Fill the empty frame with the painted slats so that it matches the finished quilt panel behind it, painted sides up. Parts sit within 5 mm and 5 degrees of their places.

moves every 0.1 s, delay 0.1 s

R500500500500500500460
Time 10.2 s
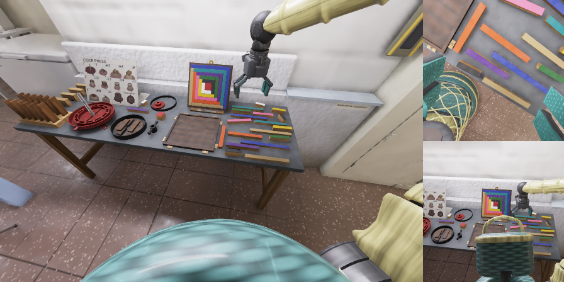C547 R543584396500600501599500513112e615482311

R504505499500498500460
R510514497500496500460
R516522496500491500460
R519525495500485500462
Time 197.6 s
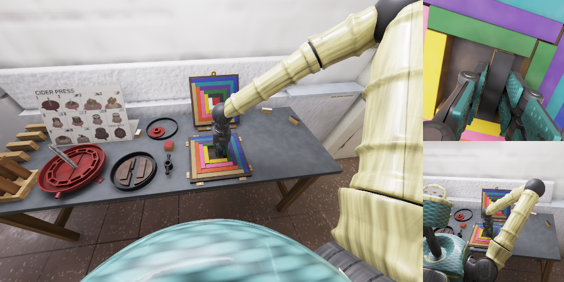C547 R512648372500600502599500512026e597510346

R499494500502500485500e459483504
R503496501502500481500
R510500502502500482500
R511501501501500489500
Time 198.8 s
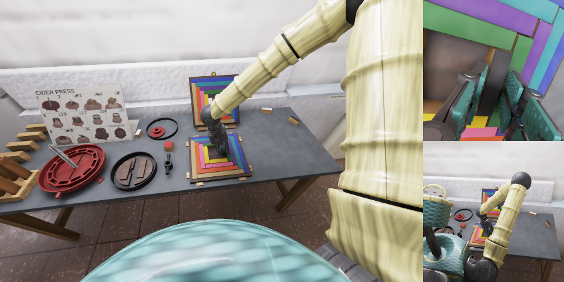C547 R516647373527596505595473512028e578503347

R500487500e507494494
R506478503e516491489
R520474511500499501500e531490484
R533476519500498502500e543493482
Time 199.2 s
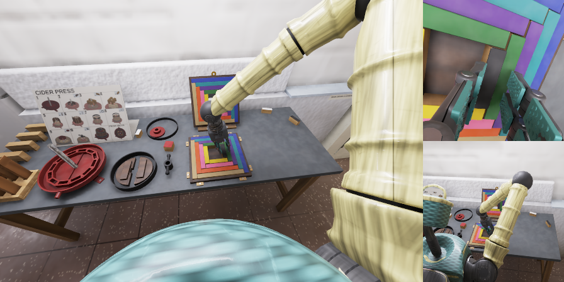C547 R518639374527596505595473512030e585499343

R541484523500497503500e548501483
R544491525499496503500e548506485
R545496526499496502500e544510487
R545498527500496502500e541512487
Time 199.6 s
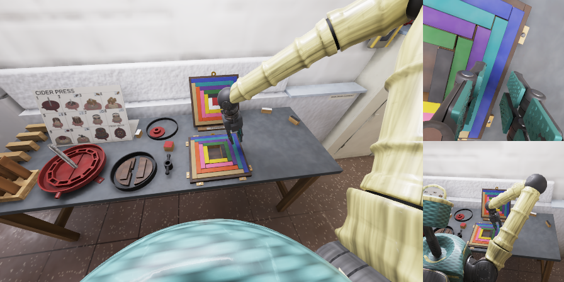C547 R533633382522597506596477516030e601500337

R545500526500496502500e540514487
R545500526499496502500e538515487
R545500525499496502500e535516487
R545500526500496502500e533516486
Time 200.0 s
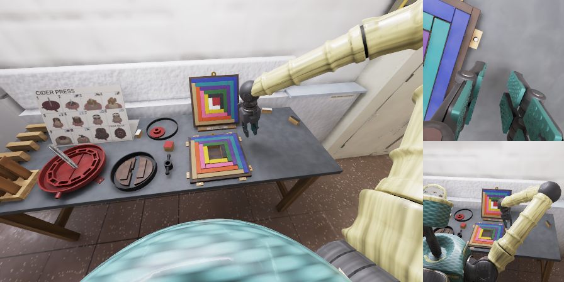C547 R556633395518598505595481523030e623508330

R544499526500496503500e530516487
R544499526499496503500e528517488
R545500526499496502500e525518490
R545500525500497502500e522518491
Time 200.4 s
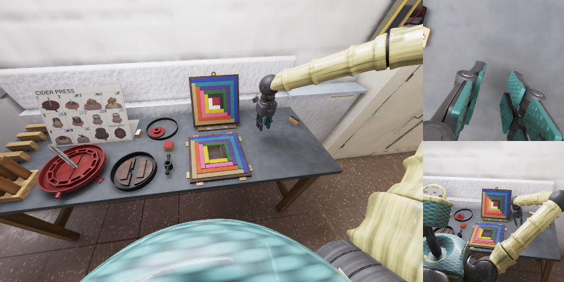C547 R576633407513599505595487529030e636516325

R544500526500497502500e520517492
R544499526499496502500e517518494
R544499526499496502500e515517495
R545500526499496502500e513517497
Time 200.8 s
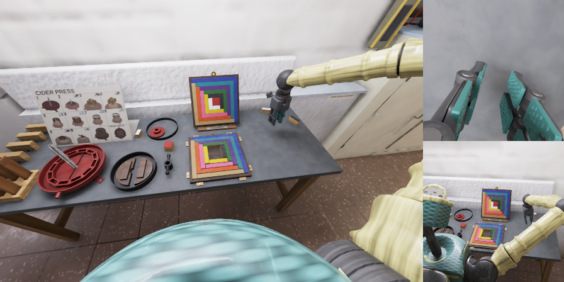C547 R596633418509600504593491535030e644524322

R545500525499496502500e510517499
R545500526499496502500e508518501
R544501526500496502500
R544502526500496502500
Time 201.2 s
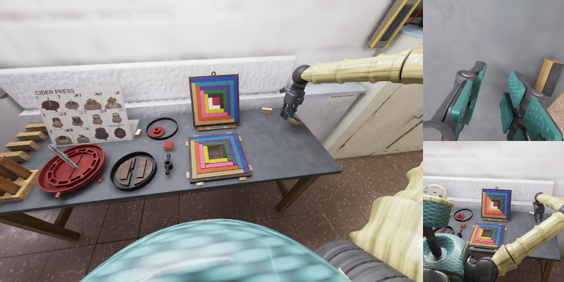C547 R616633430504600502591495541030e647532322

R543506524499496502500
R539510523499496502500
R525516515e498519511
R511518506500499500500
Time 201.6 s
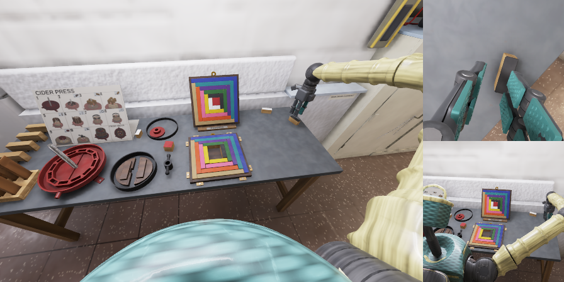C547 R634637440500600500589500546030e646540327

R502511501
hold
hold
hold
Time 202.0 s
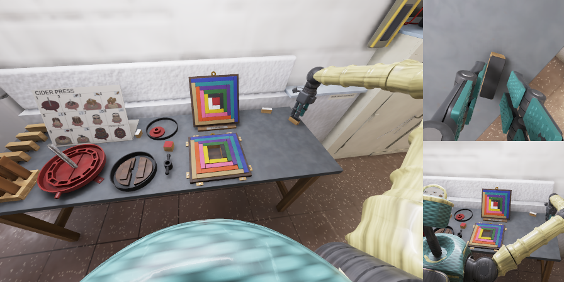C547 R635641441500600500588500547030e646541328

hold
hold
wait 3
R499508499
R499517498500499501500
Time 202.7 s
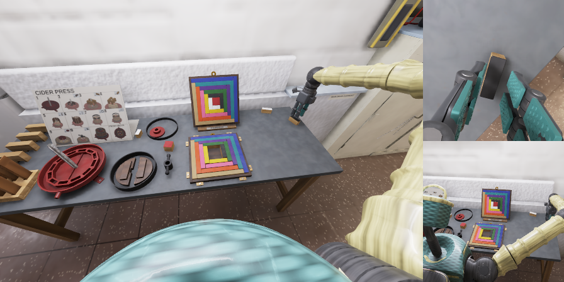C547 R635641441500600501589499547030e646542329

R499519498
R500515499
R499508499
hold
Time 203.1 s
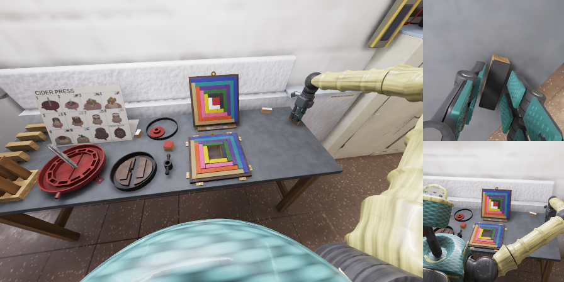C547 R635649440499600500588500547030e646544330

hold
R500499500500500500497
hold
hold
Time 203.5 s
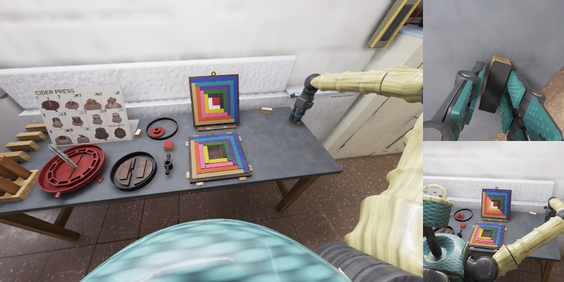C547 R635649440499600500588500547027e646544330

R499499500500500500489
hold
hold
hold
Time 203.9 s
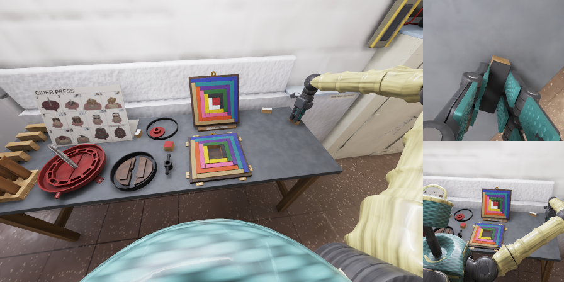C547 R635649440499600500588500547021e646545330

R499497499501500499492
R498485498501498499500
R494471497500496500500e505490491
R480465491500493501500
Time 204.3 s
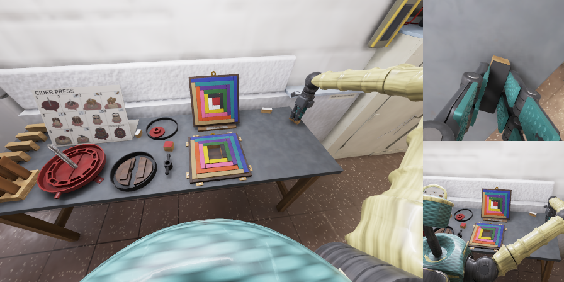C547 R634643439500600501587500550021e647542327

R467467484500489500500
R458476479500487500500
R454485477500487500500e503488491
R451494476500488501500e503492492
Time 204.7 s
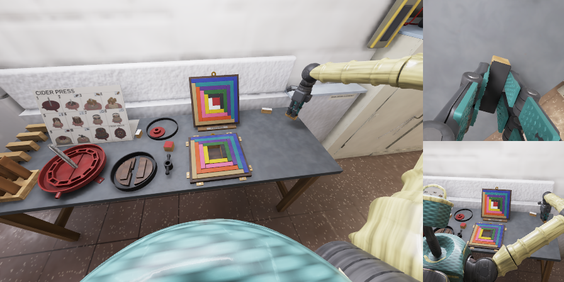C547 R617633431500600502576499564021e649534322

R451498475500488501500e500492496
R450499474499487501500e498492498
R449499475499487501500e496493501
R450500475500488501500e495493502
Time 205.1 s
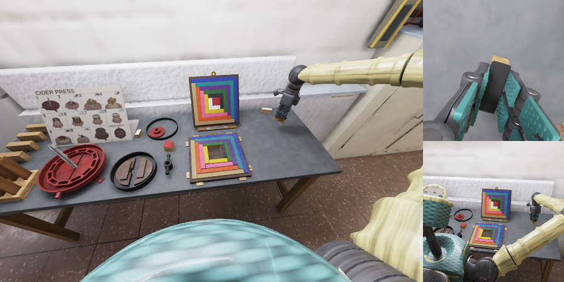C547 R596632421499600502563499578021e649531321

R451501475500488501500e493492504
R450500475500487501500e491492506
R450499476500487501500e488492508
R451499476500488501500e487492509
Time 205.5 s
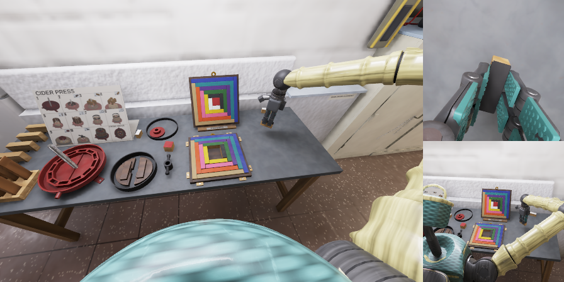C547 R577633411498600502549499587021e646528322

R451500475500488501500e486493510
R450500475500487501500e484492512
R450500476499487501500e481492514
R451499476499488501500e479492515
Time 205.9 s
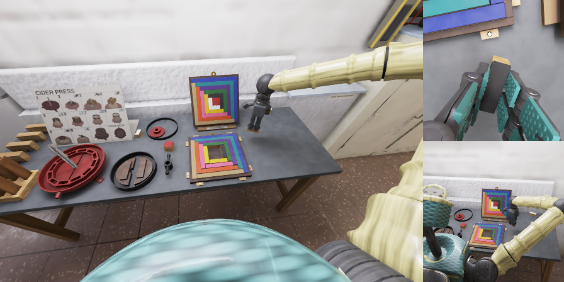C547 R553632399497600502529499596021e637523328

R451500475500488501500e478493515
R451500475500487501500e476492516
R451500475500487501500e473493517
R451500476500488501500e472493517
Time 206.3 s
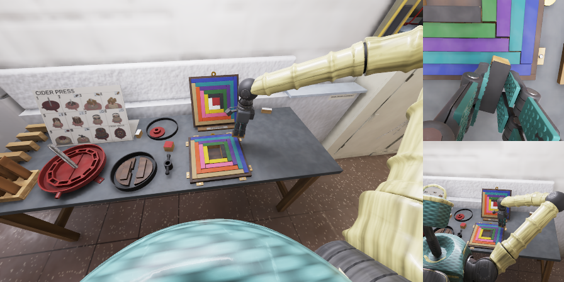C547 R531633388496600501510499599021e626519335

R451501476500488501500e470494517
R451502476499488502500e468496518
R454505477499488501500e468498518
R466509483500491501500
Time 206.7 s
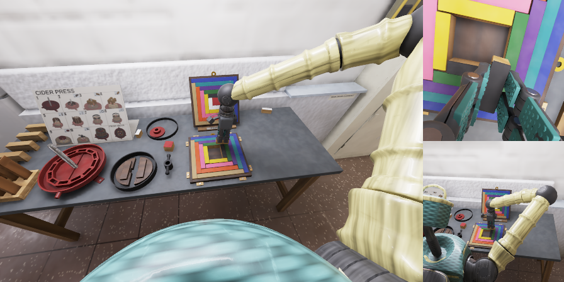C547 R511634378496600500492499600021e611516343

R480512490500495501500
R492507496
hold
hold
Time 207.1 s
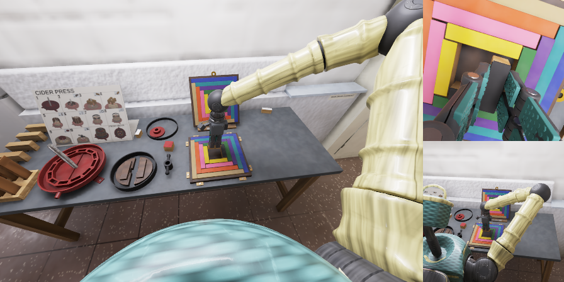C547 R505637375495600500488499599021e606517346

hold
hold
R500500501
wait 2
R500500500
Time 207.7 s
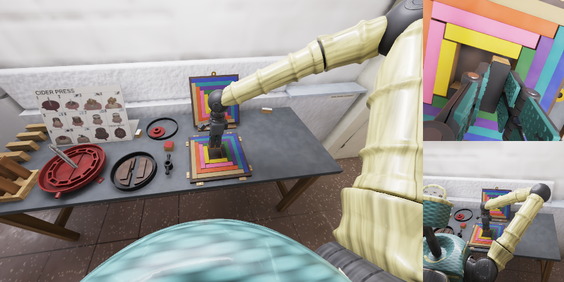C547 R505637376495600500488499599021e606517346

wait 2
R500505500500499500500
R500510499
R500508499
R500503500
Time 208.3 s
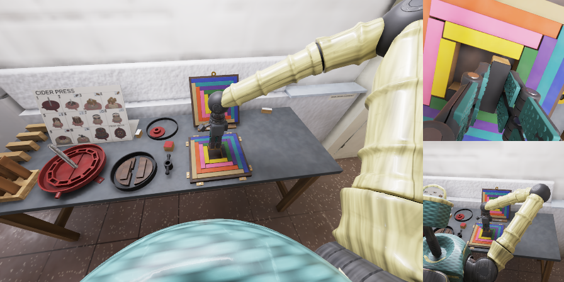C547 R505640375495600500487500599021e606518347

R500502500500500499500
R499505500500500497500
R498510500500500496500e488502507
R498513500501500496500
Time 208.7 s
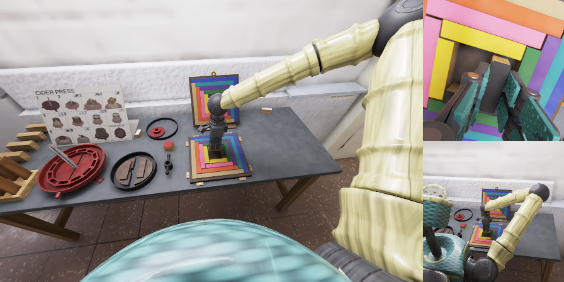C547 R505642376497600500487500599021e602519349

R499514499
R500511499
R500507499
R500503500500500500510
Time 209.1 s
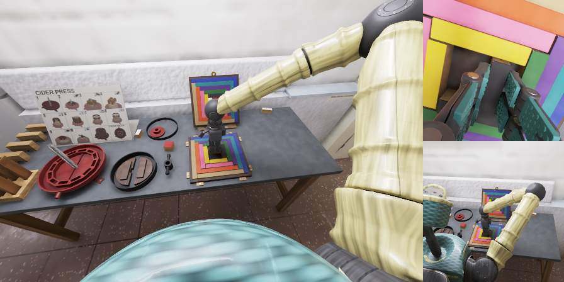C547 R505647376500600501487499599021e599520351

R500501500500500500505
hold
hold
R499498500501500500500
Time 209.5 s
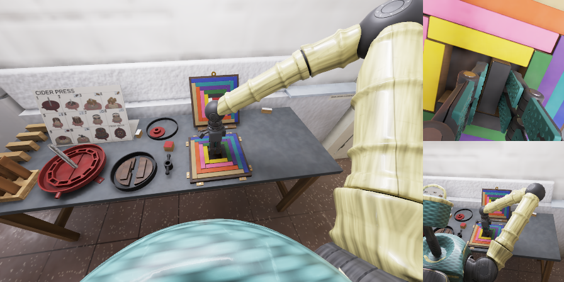C547 R505648376500600501487499599026e599520351

R499496499508500501500
R500495499515500502500e498482491
R500497504518500502500e495484493
R498500511517500502500
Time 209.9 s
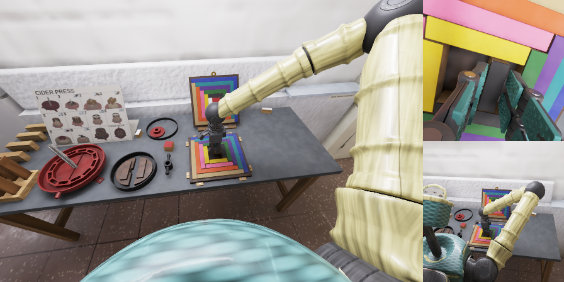C547 R505646376498599515487485598026e598514349

R498501511510500502500
R499500506504500501500
R500500503
hold
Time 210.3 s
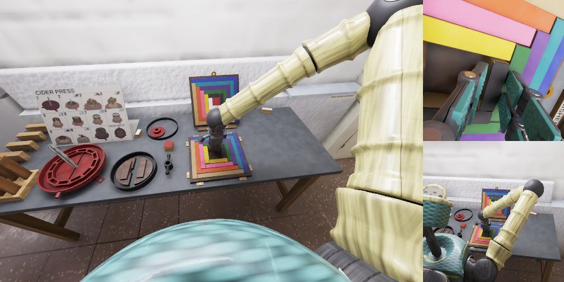C547 R505647379496596528488472595026e596513349

hold
R500498499500500500504
R500495499
R500485500499501500500
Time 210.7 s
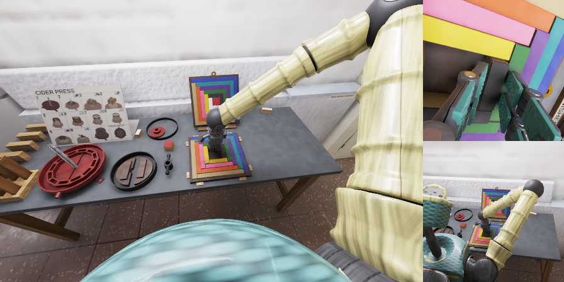C547 R505646379496596528488472595030e596512348

R501474503
R510466512498502500500e519486483
R522464521497503499500e529491481
R532473530497503499500e533499483
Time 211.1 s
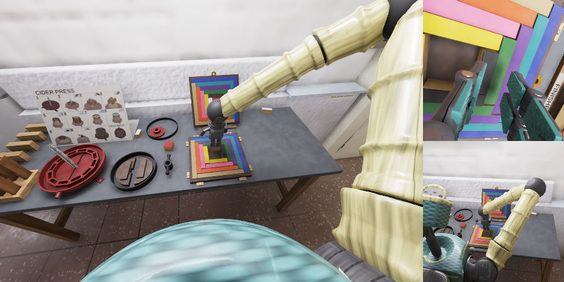C547 R508634383497597526490474596030e604507341

R537484535497503500500e532507487
R539493538497504500500e530512491
R540497539497504499500e525514495
R540500538497503499500e521515497
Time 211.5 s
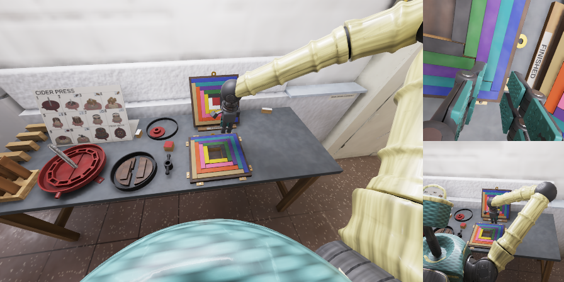C547 R524628398498598521495479598030e617512337

R540500538497503499500e518515497
R540500538497503499500e516515498
R540500538497504500500e513515500
R540500538498504500500e511514501
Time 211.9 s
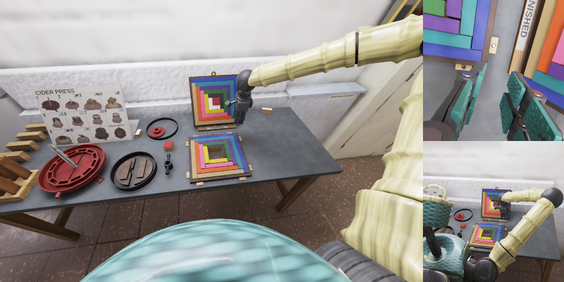C547 R542628415500599516499484599030e625519336

R540500538498503499500e508515503
R539500538498503499500e505516505
R539500538497504500500
R540500538497504500500
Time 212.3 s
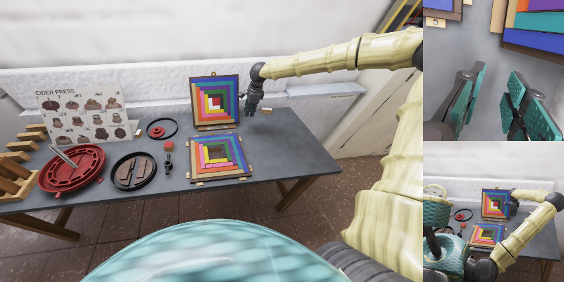C547 R560628431500599511505489599030e628526338

R540499539498503500500
R539499538498503499500e496517511
R539500538498503499500
R539503538498503500500
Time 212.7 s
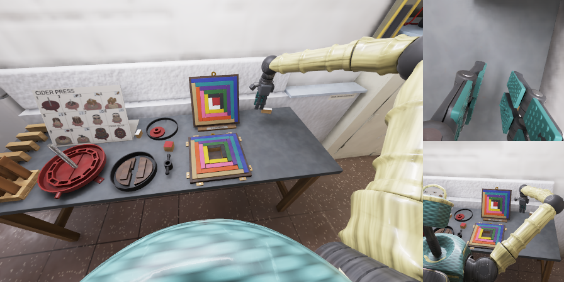C547 R577627448500600506510494599030e626533343

R538507538498504500500
R536515535498504499500
R529523530498503499500
R518527518499502500500e489527515
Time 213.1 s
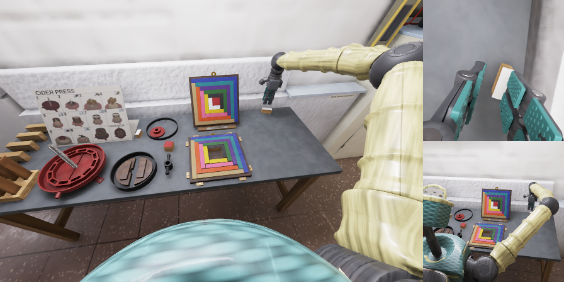C547 R594632464500600502515498599030e618544351

R505525506499501500500e495519507
R500514499500501499500e499509503
R498503499
hold
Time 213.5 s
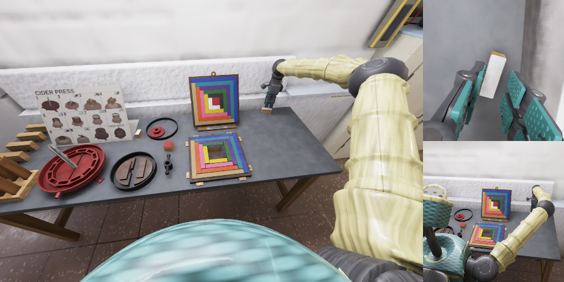C547 R597641467500600500517500599030e617549353

hold
hold
hold
hold
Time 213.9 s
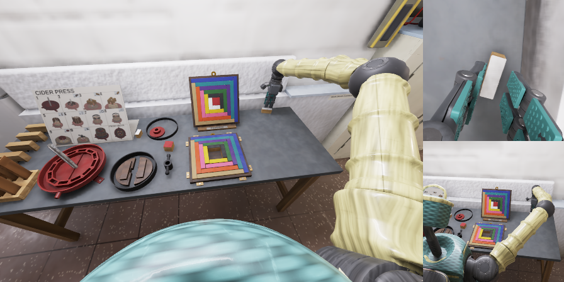C547 R597641467500600500517500599030e617549353

R499499499
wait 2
R500508499
R500517499
R500520499
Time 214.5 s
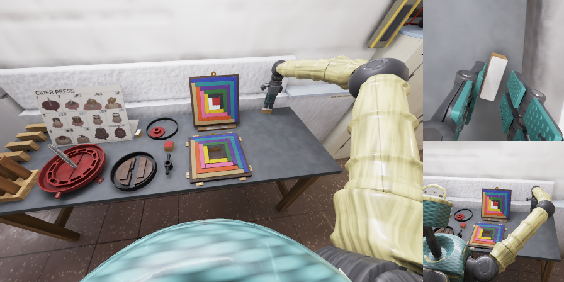C547 R597644467500600500517500599030e617551354

R500515499
R500507499
hold
R499500500
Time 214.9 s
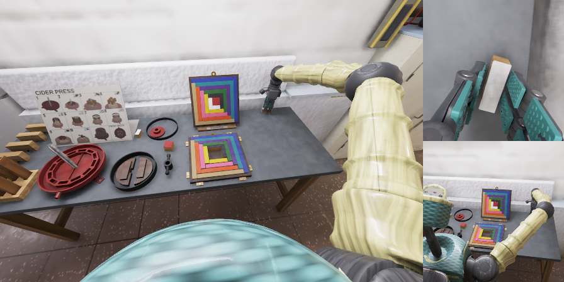C547 R597649466500600500517500599030e617552354

R499500500500500500497
hold
R500499499500500500489
hold
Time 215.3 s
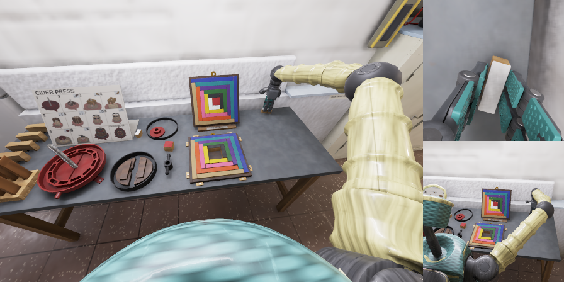C547 R597649466500600500517500599024e617553354

hold
R499499500
R499497500500500500492
R498485498500502500500
R495472495501505500500
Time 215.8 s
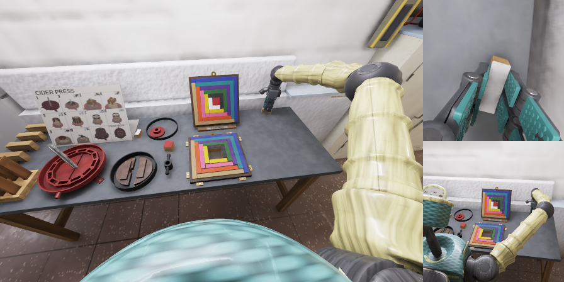C547 R597648466500600500517500599021e617551354

R485464485500509499500e509474488
R474466474499512499500
R466476466499514499500
R463485461499515500500
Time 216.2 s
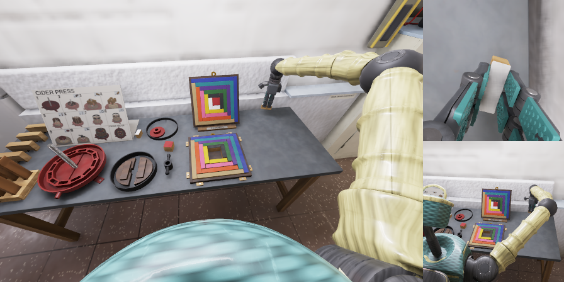C547 R589635459501600501531499595021e621538348

R462493459499515500500
R462497459499514500500e504479488
R461499459499514500500e501481491
R461500459499515500500e497481493
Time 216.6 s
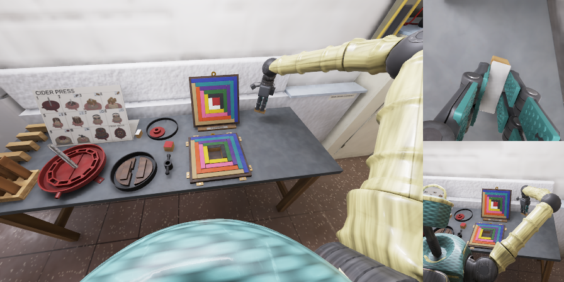C547 R573632441502600501551498586021e623527342

R460500459499515500500e494480494
R461500459498514500500e491480495
R460499459498514500500e489480496
R460500458499515500500e487480497
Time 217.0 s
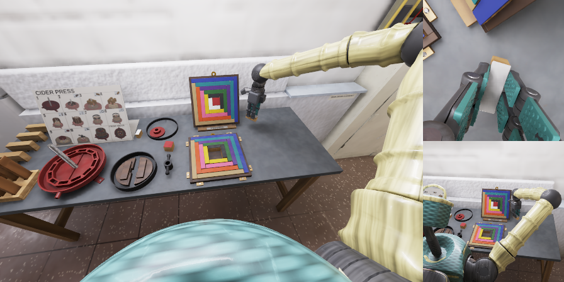C547 R556632424502600500569499573021e619518339

R461500459499515500500e484480498
R461500459499514500500e481481499
R461500459499514500500e479481499
R461500459499515500500e477480500
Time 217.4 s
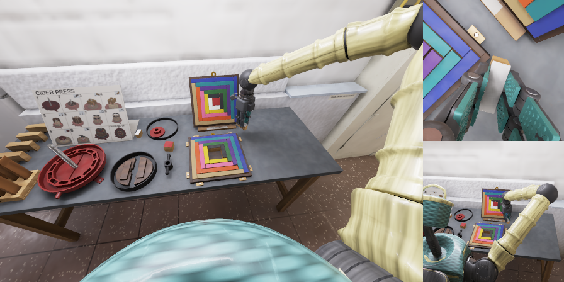C547 R539632406502600499583499556021e611509338

R461499460499515500500e475481500
R461500460498514500500
R462500460498514500500
R462501460499514501500e468481500
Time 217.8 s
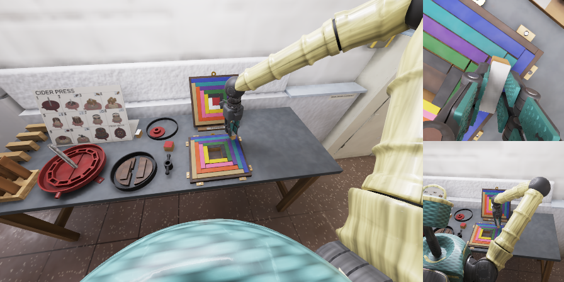C547 R523632388502600497593499536021e598500338

R462503460499514501500e466483500
R464505462499514500500e464485501
R473509472499510500500
R483511483499506500500
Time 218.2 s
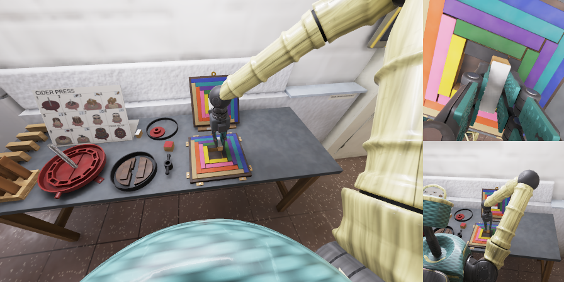C547 R507634372501600496599499516021e583493339

R493508493
R498503498500501501500
hold
hold
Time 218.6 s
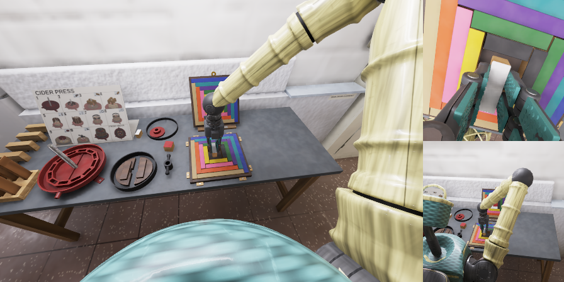C547 R504637369500600495599500512021e581493339

hold
hold
R501500500
hold
hold
